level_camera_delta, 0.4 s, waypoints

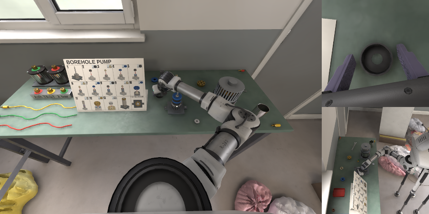R -10 573 590, -17 87 47, 94 0 35, 68. Base. Camera 597, 0 77 63, 100 0 0

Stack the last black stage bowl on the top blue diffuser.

R500500500500499500456 B500500500
